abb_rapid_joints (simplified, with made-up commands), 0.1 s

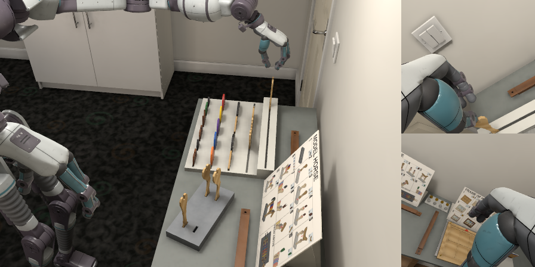R joints 79 78 -41 110 78 -86 28, 599 -478 532, 1 0 -100, 100 0 1, 119, tips 21 -14 152, 30 130 154, 6 130 155. L joints 71 57 -55 71 60 -58 20, 841 557 247, 3 0 -100, -99 -14 -3, 16, tips 21 -40 153, 34 -75 154, 9 -76 154. Torso joints 558. Base. Camera 1032 -919 1152, -24 72 -65, 95 30 -2
T_ROB_R: MoveAbsJ [79.2,77.9,-41.1,110.1,77.9,-86.2,27.8], v10, fine, tool0;
T_ROB_R: g_MoveTo 119.0;
T_ROB_R: Set_thumb [21.3,-13.6,151.9];
T_ROB_R: Set_index [29.9,129.6,153.6];
T_ROB_R: Set_middle [5.8,130.3,154.5];
T_ROB_L: MoveAbsJ [71.1,56.6,-54.7,70.8,60.1,-58.2,19.9], v10, fine, tool0;
T_ROB_L: g_MoveTo 15.5;
T_ROB_L: Set_thumb [21.4,-39.7,152.9];
T_ROB_L: Set_index [33.6,-75.4,154.3];
T_ROB_L: Set_middle [8.9,-75.9,154.3];
Set_torso [558.5];
Set_base [0.0,0.0,0.0];

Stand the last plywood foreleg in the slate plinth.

T_ROB_R: MoveAbsJ [79.2,78.0,-41.0,110.0,78.0,-86.1,27.7], v10, fine, tool0;
T_ROB_R: Set_thumb [21.2,-13.5,151.9];
T_ROB_R: Set_index [30.0,129.5,153.6];
T_ROB_L: MoveAbsJ [69.8,56.2,-54.5,68.2,60.2,-55.7,17.9], v200, fine, tool0;
T_ROB_L: g_MoveTo 15.4;
T_ROB_L: Set_thumb [21.5,-39.4,152.8];
T_ROB_L: Set_index [33.5,-75.3,154.3];
T_ROB_L: Set_middle [8.7,-75.7,154.3];
Set_base [0.0,0.1,0.0];
